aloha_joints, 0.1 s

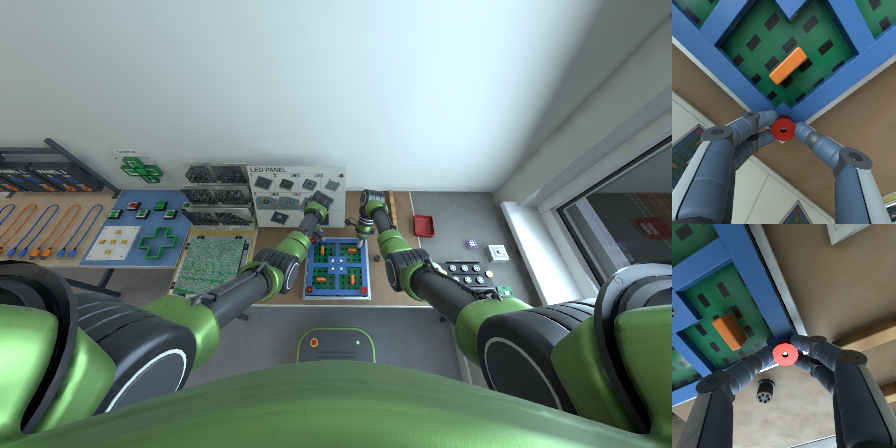R joints -9 27 47 19 -109 31, 539 -115 900, 1 -1 -100, 94 -35 1, 17, tips 0 -18 144, 12 15 146, -12 17 146. L joints -18 28 46 -19 -109 -30, 542 105 901, 1 -1 -100, -67 74 -1, 17, tips 0 19 145, 12 -15 146, -12 -16 145. Torso joints 826. Base. Head 0 60. Camera 103 0 1815, 50 0 -87, 0 -100 0
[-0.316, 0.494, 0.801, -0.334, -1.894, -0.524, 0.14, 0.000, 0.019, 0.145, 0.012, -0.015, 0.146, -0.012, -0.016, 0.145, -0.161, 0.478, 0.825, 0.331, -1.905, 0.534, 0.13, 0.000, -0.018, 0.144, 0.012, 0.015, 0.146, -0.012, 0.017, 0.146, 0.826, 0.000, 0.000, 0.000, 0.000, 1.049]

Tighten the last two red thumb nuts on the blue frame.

[-0.380, 0.369, 1.000, -0.622, -1.690, -1.087, 0.02, 0.000, 0.006, 0.140, 0.012, -0.006, 0.143, -0.012, -0.007, 0.142, -0.095, 0.356, 1.018, 0.619, -1.696, 1.093, 0.02, 0.000, -0.007, 0.140, 0.012, 0.006, 0.142, -0.012, 0.006, 0.142, 0.827, 0.000, 0.000, 0.000, -0.001, 1.049]
